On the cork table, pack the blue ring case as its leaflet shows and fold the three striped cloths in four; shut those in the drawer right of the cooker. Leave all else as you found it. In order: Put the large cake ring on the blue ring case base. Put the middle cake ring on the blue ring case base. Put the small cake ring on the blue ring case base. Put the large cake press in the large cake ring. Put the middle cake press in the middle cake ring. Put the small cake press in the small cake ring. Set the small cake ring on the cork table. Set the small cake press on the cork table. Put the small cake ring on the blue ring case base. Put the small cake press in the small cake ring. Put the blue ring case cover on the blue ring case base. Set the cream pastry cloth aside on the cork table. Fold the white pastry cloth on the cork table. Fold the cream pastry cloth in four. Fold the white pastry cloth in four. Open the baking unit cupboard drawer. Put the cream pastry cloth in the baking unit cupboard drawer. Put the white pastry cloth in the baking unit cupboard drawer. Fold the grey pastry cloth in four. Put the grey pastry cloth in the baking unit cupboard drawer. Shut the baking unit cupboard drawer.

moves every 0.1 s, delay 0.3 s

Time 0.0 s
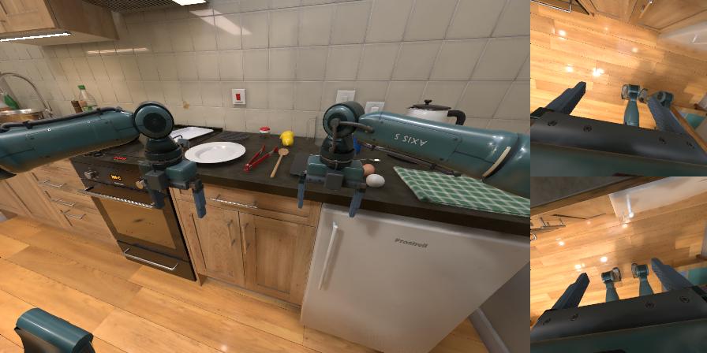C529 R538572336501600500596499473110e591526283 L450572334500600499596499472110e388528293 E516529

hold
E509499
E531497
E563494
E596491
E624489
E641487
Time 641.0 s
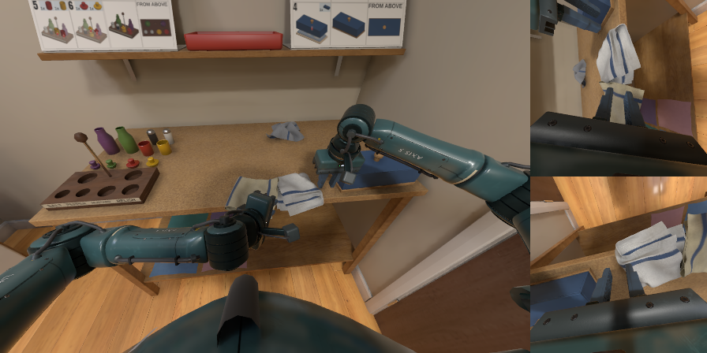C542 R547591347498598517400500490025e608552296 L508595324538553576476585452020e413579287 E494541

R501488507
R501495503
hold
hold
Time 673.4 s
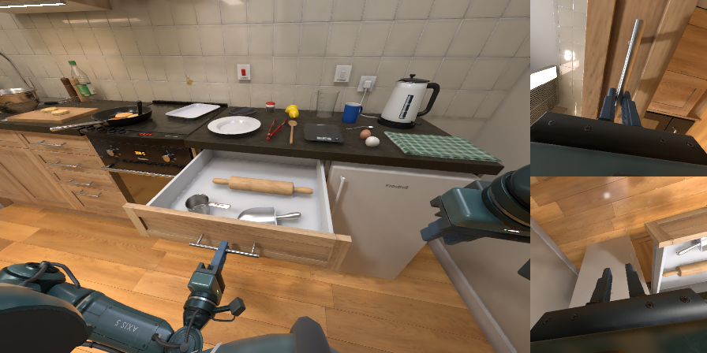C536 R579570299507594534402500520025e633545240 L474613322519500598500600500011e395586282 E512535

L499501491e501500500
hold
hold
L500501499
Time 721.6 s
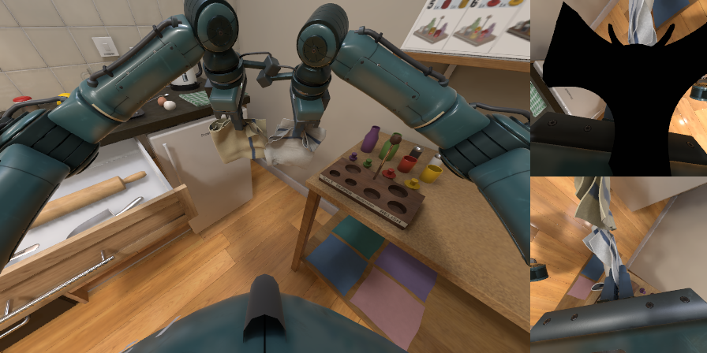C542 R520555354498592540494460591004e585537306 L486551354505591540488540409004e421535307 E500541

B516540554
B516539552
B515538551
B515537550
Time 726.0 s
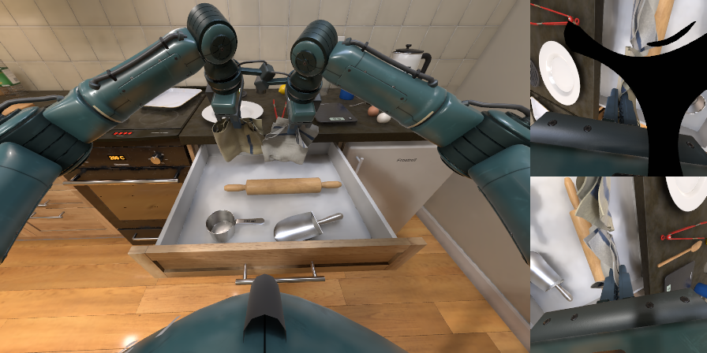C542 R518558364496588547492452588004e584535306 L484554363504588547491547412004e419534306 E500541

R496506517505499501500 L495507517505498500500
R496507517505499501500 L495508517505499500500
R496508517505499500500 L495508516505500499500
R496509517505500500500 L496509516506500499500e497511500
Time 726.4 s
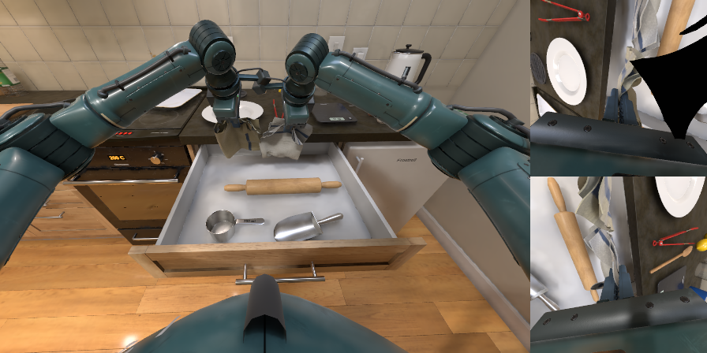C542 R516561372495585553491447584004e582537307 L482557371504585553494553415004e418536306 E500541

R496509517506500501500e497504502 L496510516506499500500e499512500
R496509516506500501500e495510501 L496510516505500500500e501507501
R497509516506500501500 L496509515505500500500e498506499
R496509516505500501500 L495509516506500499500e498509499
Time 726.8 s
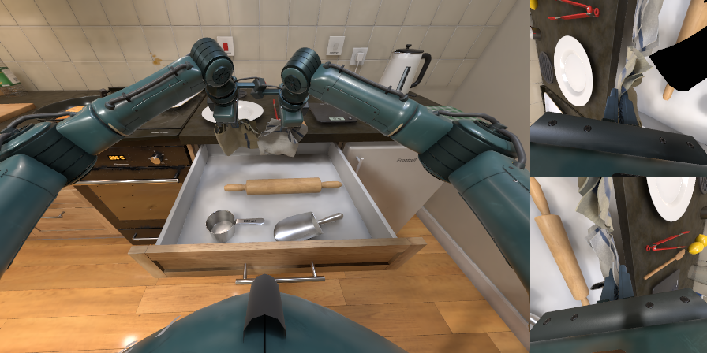C542 R514565380493580559491440580004e579540308 L479561379504580560495560420004e418541306 E500541

R496508516505500500500 L496510515506500499500e498509499
R496509515506500500500 L496510514505500500500
R497511514506500500500 L497511513505499500500
R498511511505500501500 L498511512505500499500
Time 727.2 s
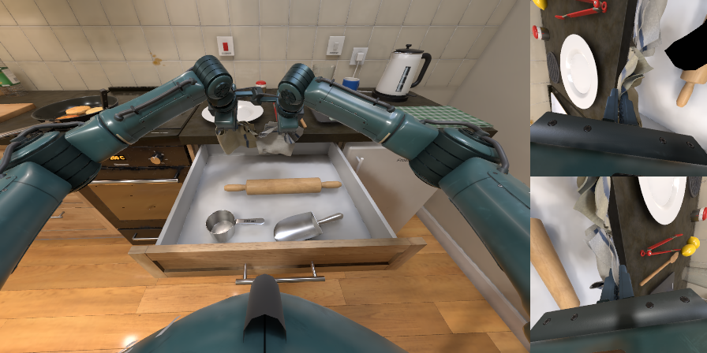C542 R512568386493576565492435576004e577543308 L478565385505576565495565424004e417544306 E500541

R498512509504500501500 L499512509505500499500
R499513507504500500500 L498513507504500500500
R500512506504500500500 L499514506504500500500
R500512506504500501500 L500513506504500500500
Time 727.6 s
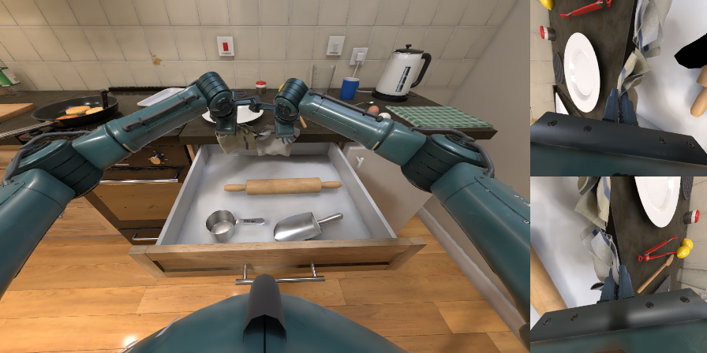C542 R511573392492571570492430571004e575546309 L477570390505571570495570429004e417547306 E500541

R500513506504500501500 L500513505504500500500
R500512505504500500500 L500512505504500500500
R500510504503500500500 L500510504504500500500
R500507503502500500500 L500507503
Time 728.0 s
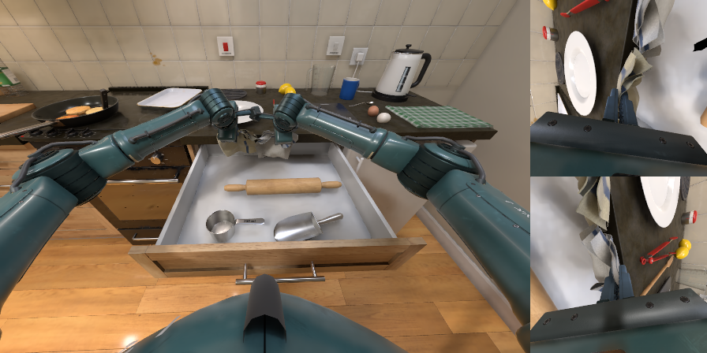C542 R511578395492567574493426567004e575549308 L477576392505567574495574433004e416550305 E500541

R500504502 L500504502
hold
hold
hold
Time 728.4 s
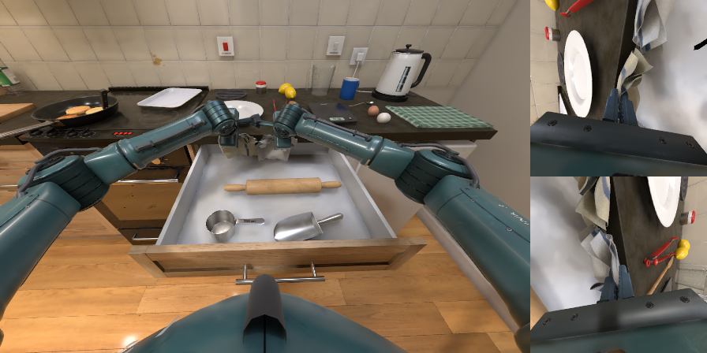C542 R511582396492564576493423564004e575553308 L477580394505564577495577436004e416554304 E500541

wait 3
R500505502502500500500 L499505502501500499500
R500511504503500500500 L499511504503500499500
R500514506503500501500 L499514504504499500500
R499512505503500501500 L500513504504499500500
R500512504504500500500 L501512503503500500500
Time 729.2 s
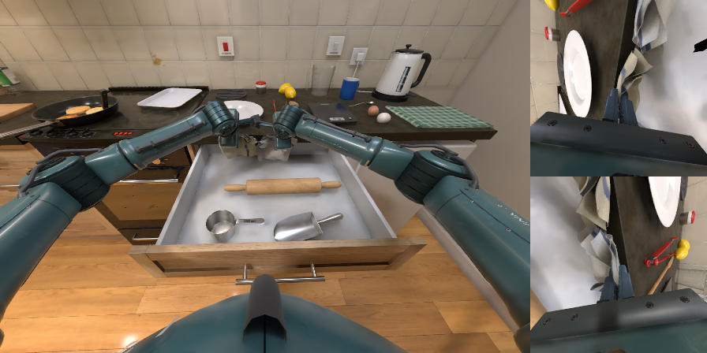C542 R511584397492563577493423563004e575554308 L477581395506564577496577437004e416555304 E500541

R500512504503500500500 L500512503503500500500
R500511504502500500500 L500511502
R500510502 L500511500
R500510500 L500510498
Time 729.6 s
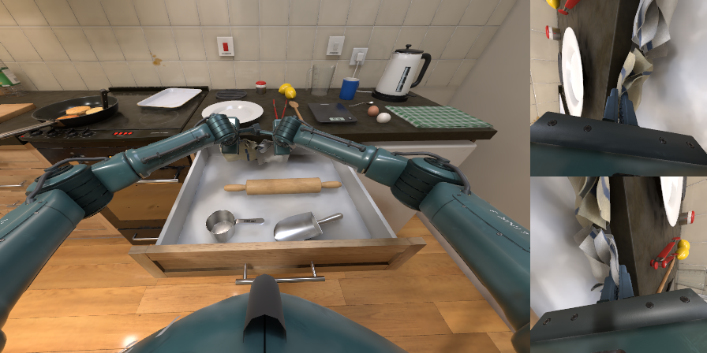C542 R511588399491560579494420560004e575557307 L477586396505560580496580440004e416558304 E500541

R501509499 L500508497
R501508498499500500500 L500507496499500500500
R500507497498500500500 L500508495498500500500
R500507496497500500500 L500508495497500500500
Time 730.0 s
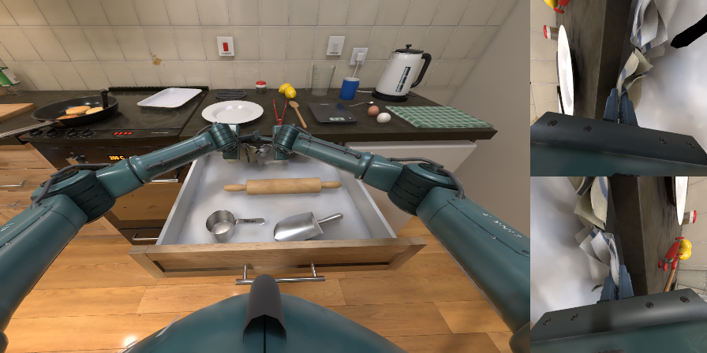C542 R511593399491559580494419559004e574559307 L477591396505559581496581441004e416560303 E500541

R500506495497500500500 L500507495497500500500
R500505496497500500500 L500506496497500500500
R500505496497500499500 L500505496497500500500
R500504497 L500503498
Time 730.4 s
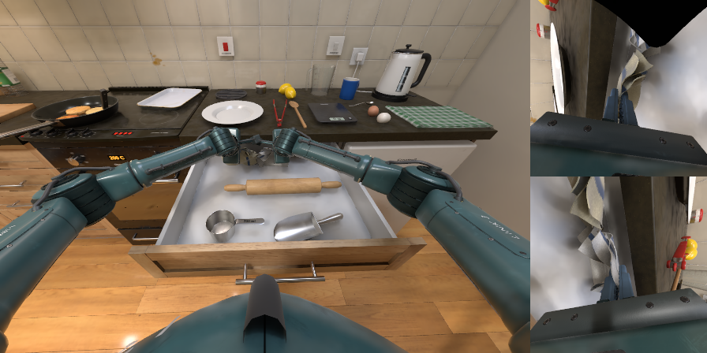C542 R511597398491562578494421561004e574561306 L477594394505562579496579439004e416562302 E500541

L500502499
L500501499
R500500500
hold
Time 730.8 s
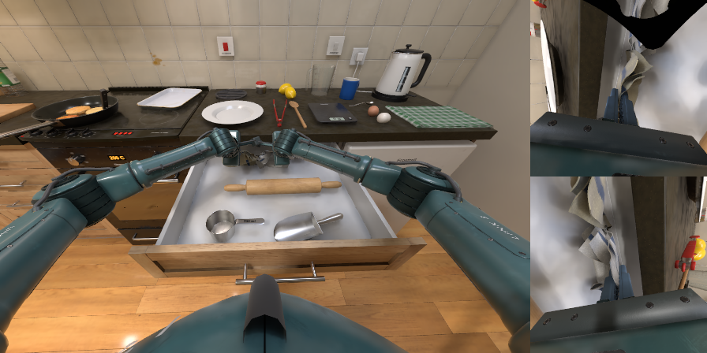C542 R511598396492564576493423564004e574561306 L477596393505564577496577436004e416562302 E500541

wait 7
R500495501 L500495502501500500500
R500489502502500501500 L500489503502500500500
R500485502503500501500 L500486504502500500500
R500486502503500500500 L500487504503500500500
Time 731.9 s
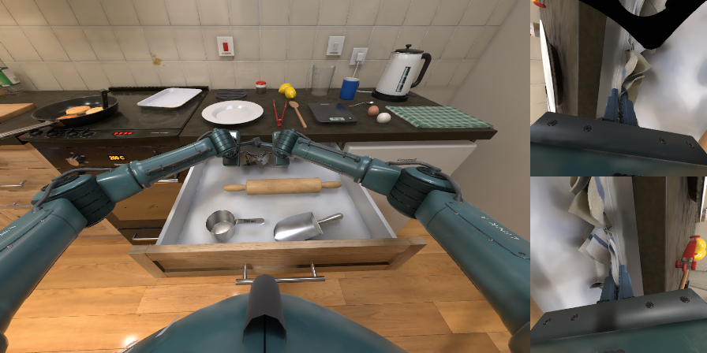C542 R511598396492564576493423564004e574560306 L477596392505564577496577436004e416562302 E500541

R500487503502500500500 L500488504
R500487503502500500500 L500487503503500500500
R500487502503500500500 L500488503503500500500
R500489502 L500490503503500499500e498493501
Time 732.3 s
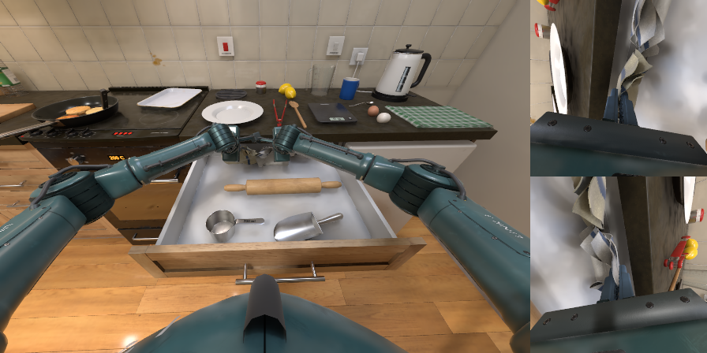C542 R511593397492561578493421561004e575559307 L477591394505561579496579439004e416560303 E500541

R500493502 L500493503e499494501
R499495502501500501500 L500495502
R499497502 L500498502
R500499502
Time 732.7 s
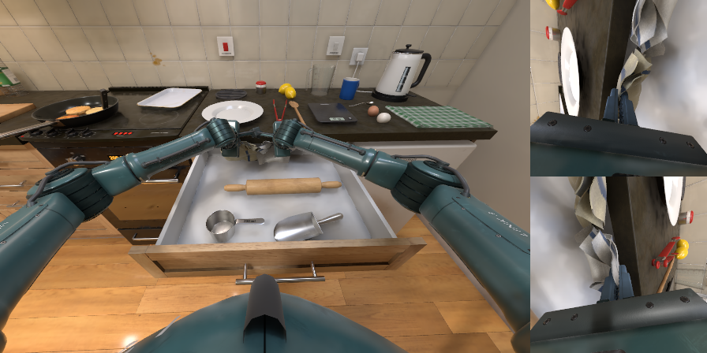C542 R511588398492560580493420559004e575557307 L477586395506559581496581442004e415558303 E500541

R500500502 L500501501
R500501502 L500502501
R500504501 L500503500
R500506501 L500505500
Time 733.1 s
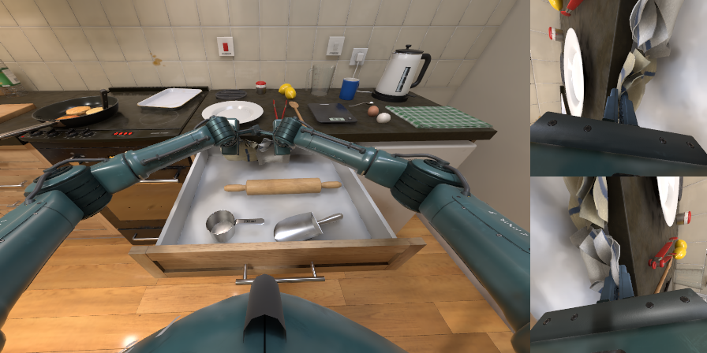C542 R511587399491559580494419559004e575557307 L477586396506559581496581441004e416558303 E500541

R500508501 L500507499
R500509500 L500507499
R501509499 L500507498
R501507497 L500506497
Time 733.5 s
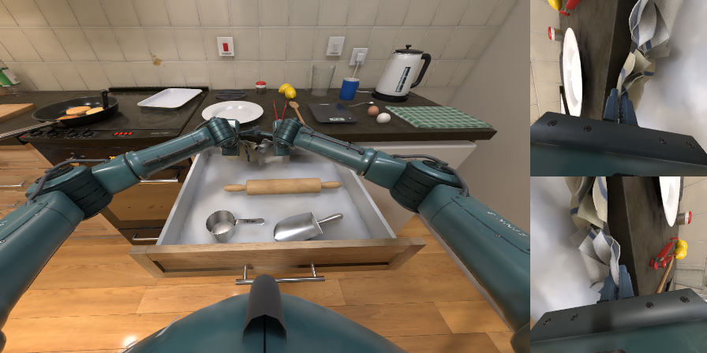C542 R511588399491559580494419559004e574558307 L477587396506559581496581441004e416558303 E500541

R500505494499499499500 L500505494499500500500
R500504492498500499500e503497500 L500503492498500501500
R500504490497500499500 L500503491497500501500
R500503490497500500500 L501503490497500500500
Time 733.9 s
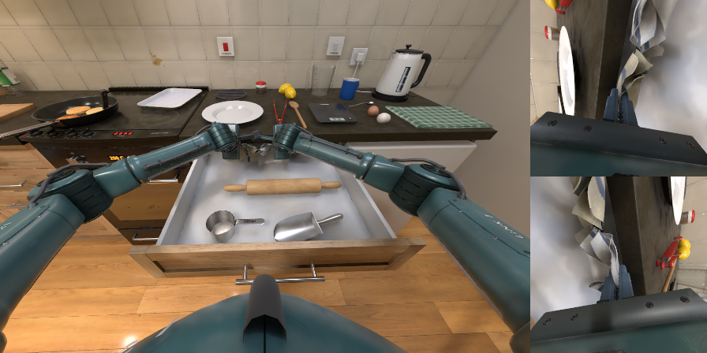C542 R511592399491559580494419558004e575559306 L477590395506559581496581441004e416560303 E500541

R500503490497500500500 L501503490497500500500
R501503490497500500500 L500503490497500500500
R501504490497500500500 L499504491497500500500
R500505491496500500500 L500506491497500500500
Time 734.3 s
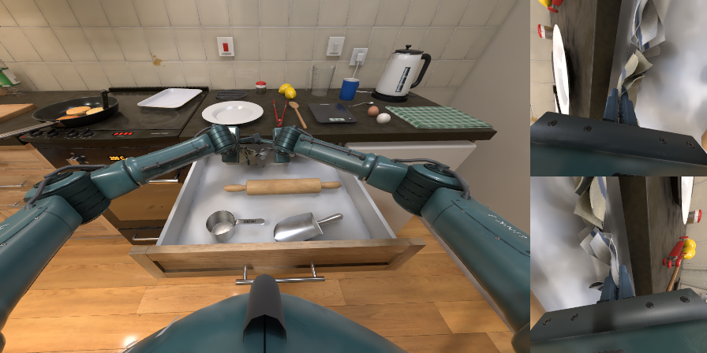C542 R511594394491562578493422562004e577559306 L477592391505562578496578438004e414560302 E500541

R500507492496500499500 L501507492497500500500
R500507492497500499500 L501508492497500500500
R500507493497500499500 L500507493497500500500
R500506494497500500500 L500506494497500500500
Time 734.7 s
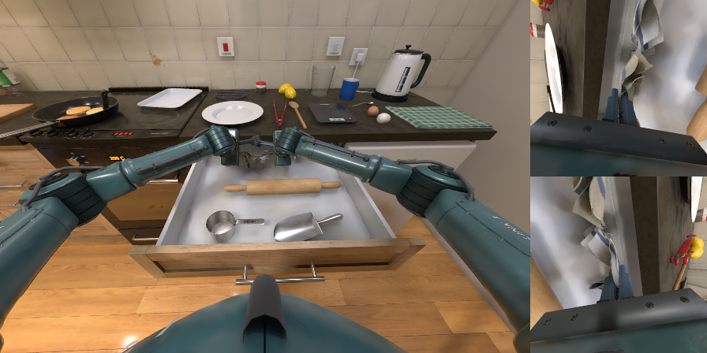C542 R511596390492566574493425566004e578560306 L477594387505566575495575434004e413561301 E500541

R500505496 L500504496
L500502498
R500501499 L500501499
hold
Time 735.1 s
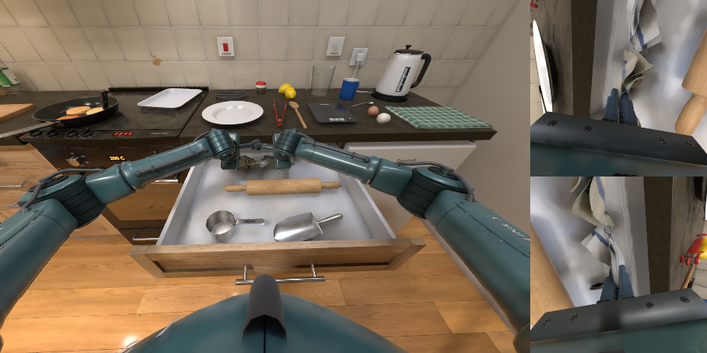C542 R511598388492569572492428569004e578560305 L477597384505569572495573431004e413561301 E500541

hold
hold
hold
R501502497498500500500 L501502497498500500500
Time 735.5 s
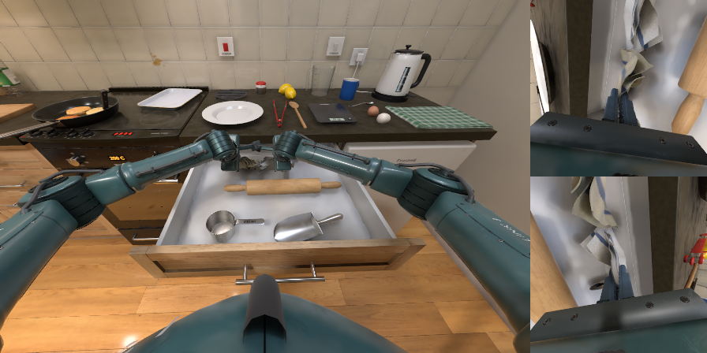C542 R511599387492569572493428569004e579561305 L477597384505569572495572431004e412562301 E500541

R502504494496500499500 L502505494496500500500
R503505492495500499500 L503506492495500500500
R503505492495500499500 L502506492495500501500
R503505493495500500500 L502506492495500501500
R503506493495500500500 L503507493495500500500
R503506493495500499500 L502507493495499500500
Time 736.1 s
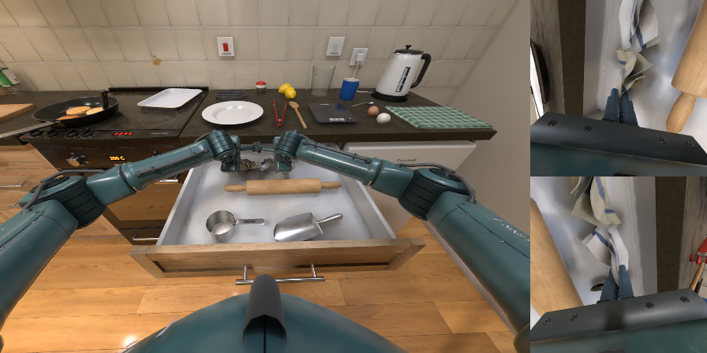C542 R512601384493573568492432573004e579561305 L477599381505573568495568427004e413562301 E500541

R502506493495500499500 L502507494495499500500
R502506494495500499500 L502507494495500500500
R502507495495500500500 L501507494495500500500
R501506495495500500500 L501506495495500500500
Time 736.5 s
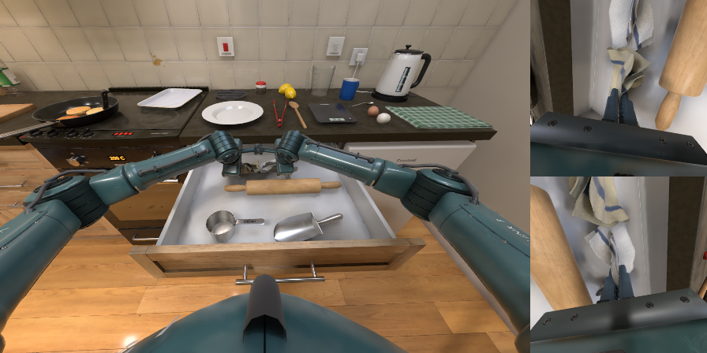C542 R513603381493578562492437577004e580561305 L478602378504578563495563422004e414562301 E500541

R501505496496500499500 L502506496495500500500
R501503497497500499500 L501504497
R501502498 L500502498
L500501499
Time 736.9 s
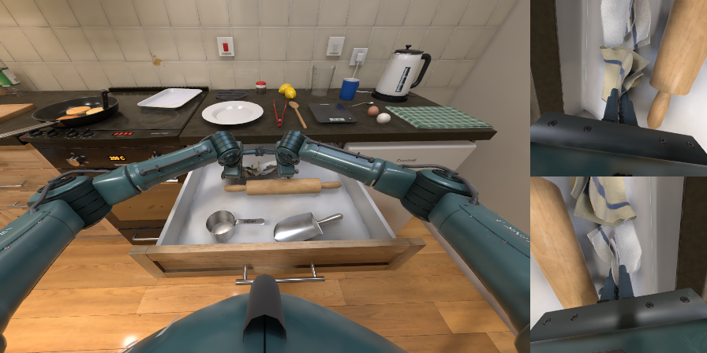C542 R514605379493582557491442581004e580561305 L479604376504582558495558419004e415562302 E500541

hold
hold
hold
hold
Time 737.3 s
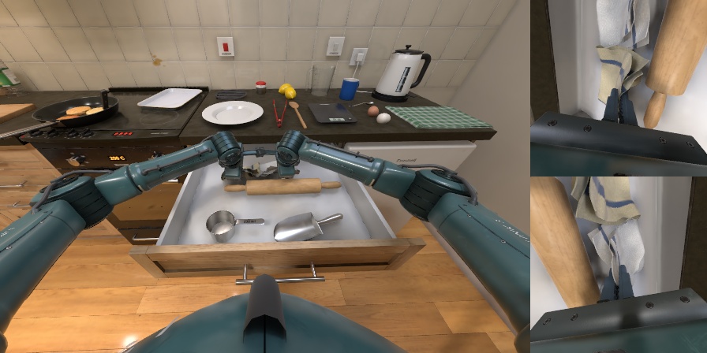C542 R514606379494583555491444583004e580561305 L479606375504583556495556417004e415563302 E500541

R499503500499500500500 L499503500498500500500
R497506500497500500500 L498506500496500500500
R496507500496500500500 L497508500496500500500
R497507500496500499500 L497508500496500500500
R496507499496500499500 L497508500496500501500
R496507500496500500500 L497507500496500501500
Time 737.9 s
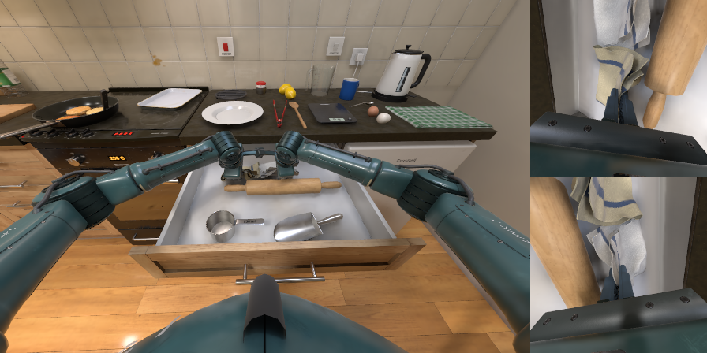C542 R514608379494584553491446584004e579561305 L479607375504585553495553416004e416563302 E500541

R497507500496500500500 L497507500496500500500
R496507500496499500500 L497507500496500500500
R496507501497500500500 L497507500497500500500
R497507501497500500500 L497507500497500500500
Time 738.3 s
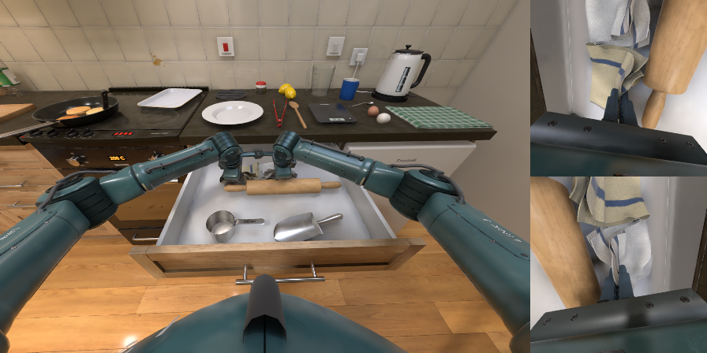C542 R512611379495587548491451587004e575562306 L477610375503587548494548413004e417563302 E500541

R497507500497500499500 L497507500497500500500
R497506500497500499500 L498506500497500500500
R498504500 L498504500
R499502500499500500500 L499502500499500500500
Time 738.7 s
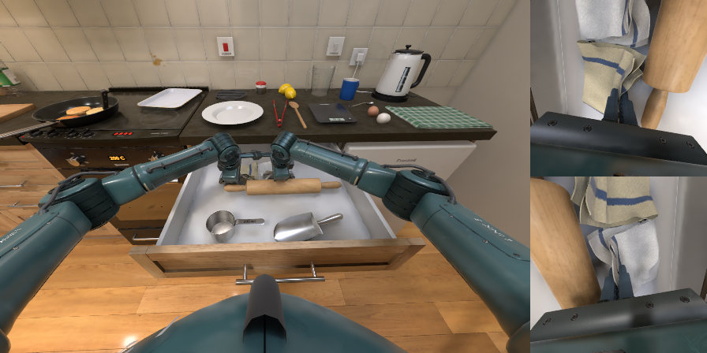C542 R510614379495590544490456589004e571563306 L476614375503590544494544410004e417564302 E500541

R500502500
hold
hold
hold
hold
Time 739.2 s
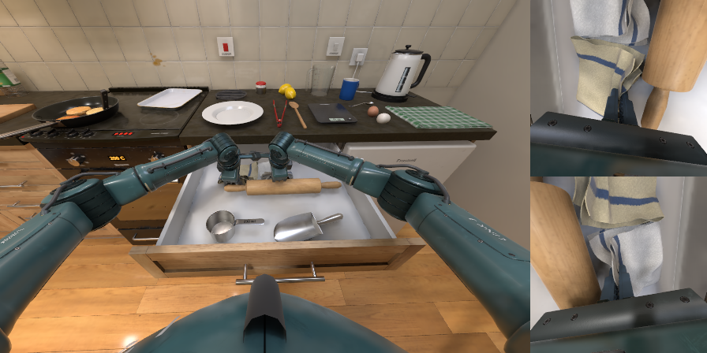C542 R510615379496590542490457590004e570563306 L475615375503591542494542410004e418564302 E500541

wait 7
R500501500499500500510 L500500500500500500510
R500501500499500500504 L500500500500500500504
R500500501500500500503
L500500500500500500505
hold
hold
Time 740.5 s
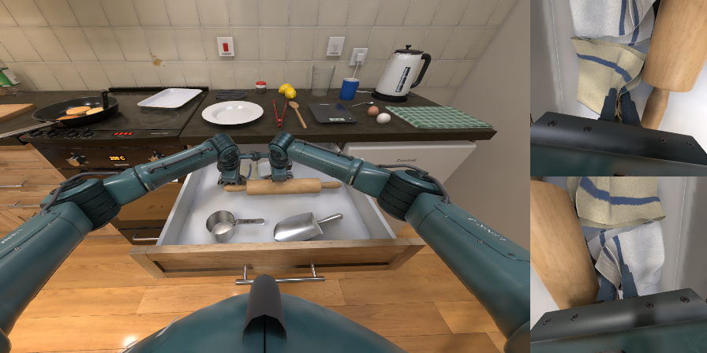C542 R510616379496591542490458590007e570563306 L476615375503590542494543410007e417564302 E500541

R500499500500500500506 L500499500500500500506
R500498499 L500498500
R500496498 L500497499
R500494498 L500495497
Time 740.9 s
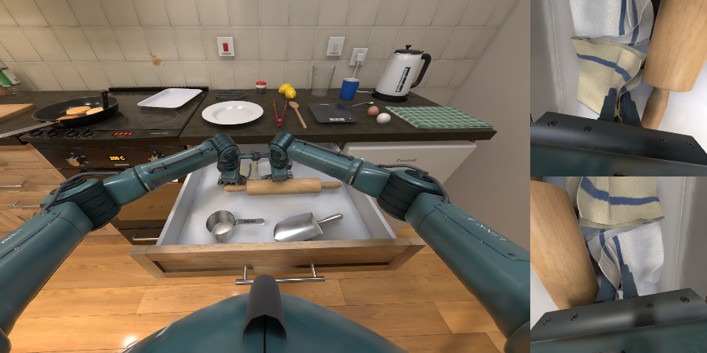C542 R510615379496591542490458590016e570563306 L475615375503590542494543410016e417564302 E500541

R500493497 L500493497
R500491496 L500491497
R500490496500500500503 L500491496500500500503
R500490495 L500491495
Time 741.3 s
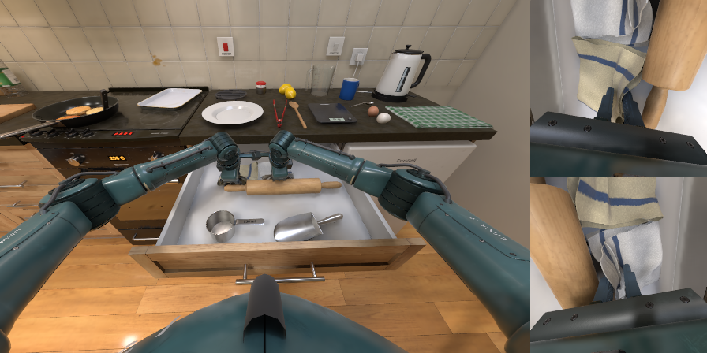C542 R510613378496591542490458590018e571562306 L476613374503590542494543410018e417564302 E500541

R501490495 L500491494
R500489494 L500489494
R500489493e506493501 L500489494e496492501
R500489493 L501489493
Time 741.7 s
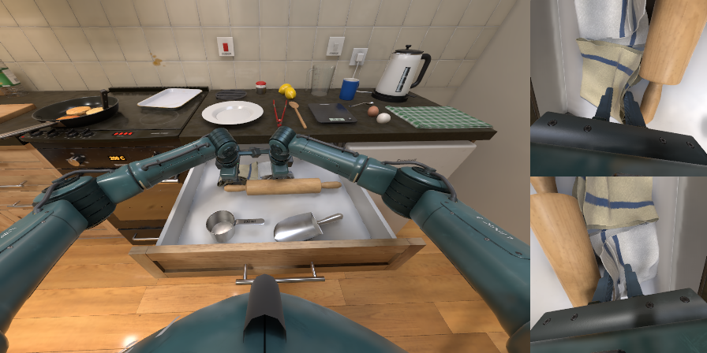C542 R510609376496591542490458590021e573560307 L475609373503590543494543410021e415562302 E500541

R501488493 L500488493
R503486492 L498486492
R506485491 L496484492
R509482490501500500500 L494482492501500500500
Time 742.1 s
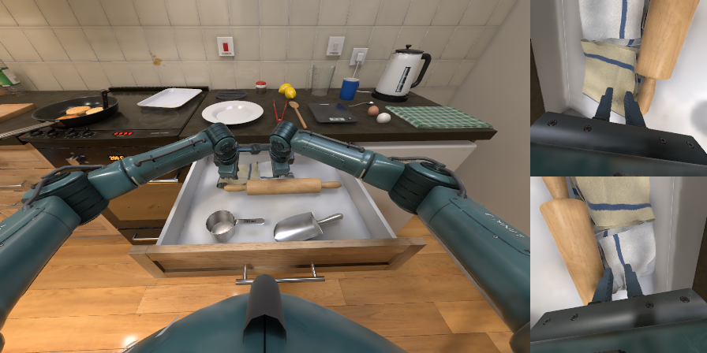C542 R510605374496591542490458590021e574558307 L476605370503590543494543410021e414560302 E500541

R513480490502500501500 L491480492
R516478489 L489478491502500500500
R518477489501500500503 L488477491502500500503
R517477489502500500500 L488477491502500500500
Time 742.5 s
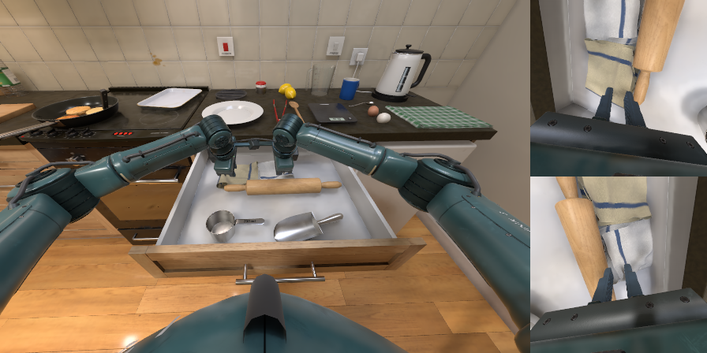C542 R513597369495590543490457590021e581555306 L474597366503590543494543410021e409557301 E500541

R516478489502500500504 L489478492
R515480490501500500500 L490480493501500500500
R512485493501500500500 L492484494501500500500
R509490495 L494490496
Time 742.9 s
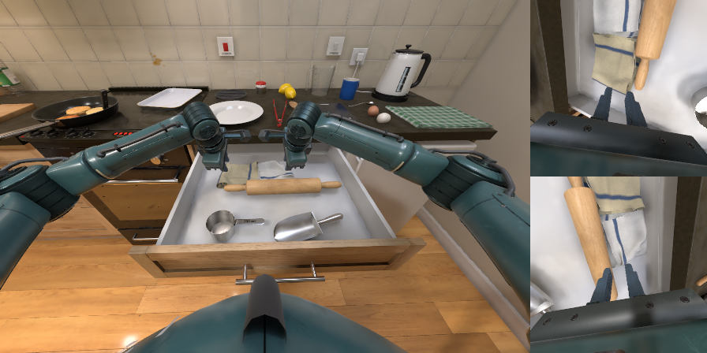C542 R520587365495589546490454588025e590552303 L469588363503589546494546411024e404553298 E500541

R505494497 L497494498
hold
hold
hold
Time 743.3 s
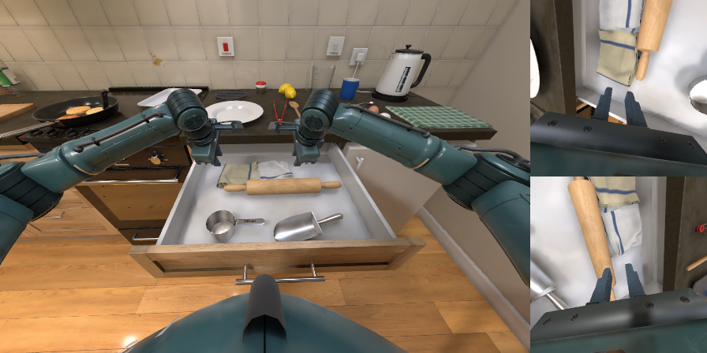C542 R525582362495588547490453588025e593550302 L466582361503588547494547412024e401551297 E500541

hold
hold
R503494495 L499494495501500500503
R507487489501500500503 L497487489501500500504
R509484486 L496483486501500500500
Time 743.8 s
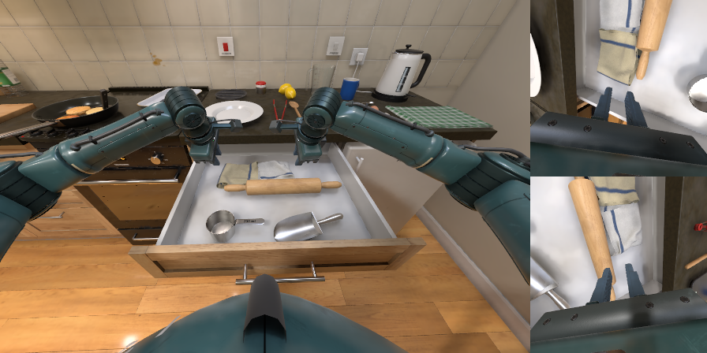C542 R525581362495588547490453588025e594550302 L465581360503588547494547412024e401551297 E500541

R508485486501500500505 L496484486
R508485487e510490495 L496485486501500500500
R508484487 L496485486501500500504
R508484486501500500500 L497485486
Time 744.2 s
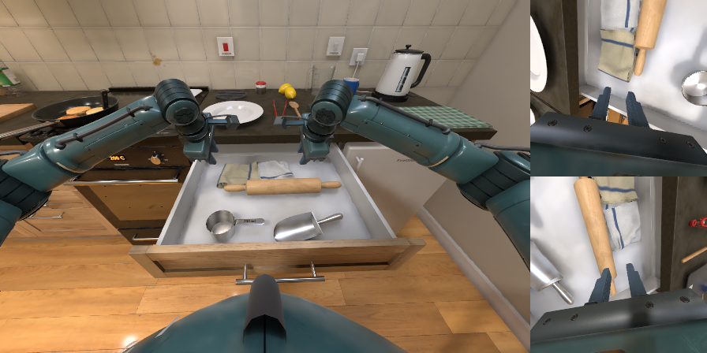C542 R528575357495588548490452587030e598548300 L464575355503588548494548412028e398549295 E500541

R508485486501500500503 L497485486
R508484487 L497484487501500500500
R508485487500500500500 L496484486501500500503
R508485487 L496485486
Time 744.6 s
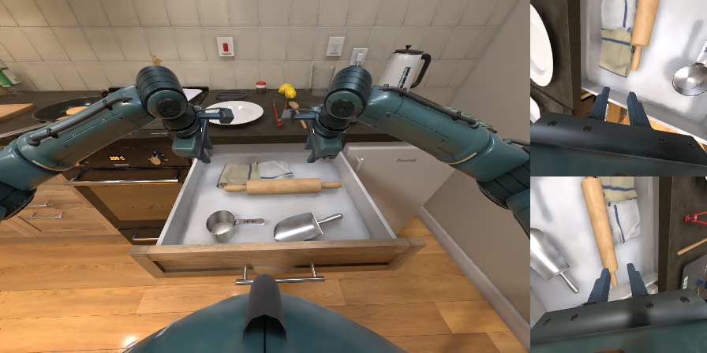C542 R531570351494587549490451587033e601545298 L463570350503587549494549413032e396547294 E500541

R508486487501500500500 L497486488
R504491492 L498491492500500500500
hold
R500500500
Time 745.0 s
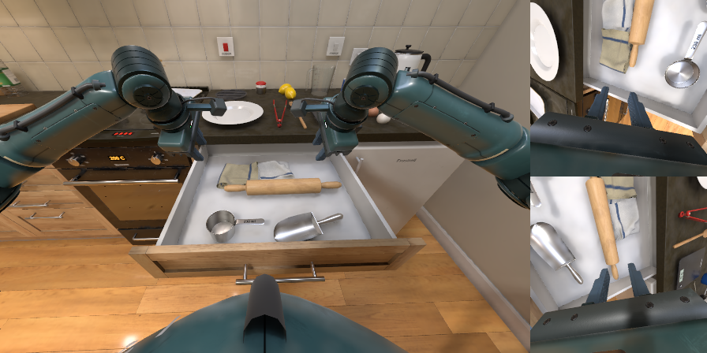C542 R535563346494587549491450586033e605542295 L461563344503587550494550413035e394544293 E500541

hold
hold
B500499498
B499497496
B498494493
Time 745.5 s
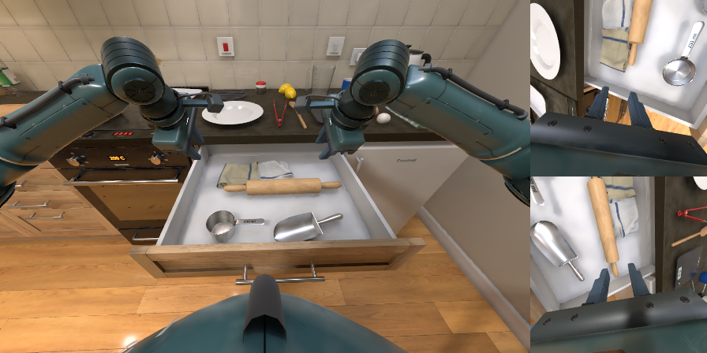C542 R536561344494586550491450586033e606542294 L461561343503587550494550413035e393543292 E500541

B497492489
B496490486
B495488483
B494486480
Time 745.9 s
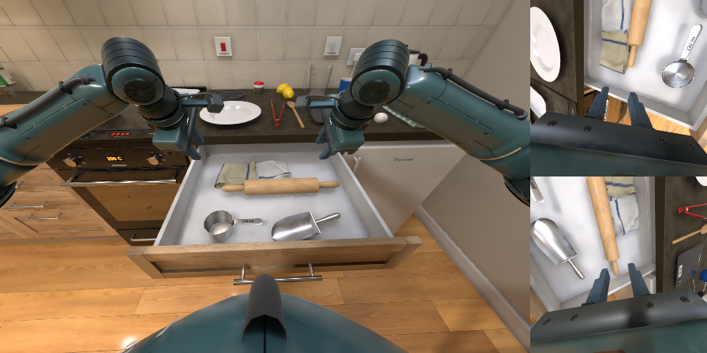C542 R536561344494586550491450586033e607541294 L461562343503587550494550413035e394543293 E500541

B493484477
B492481474
B492479471
B491478468
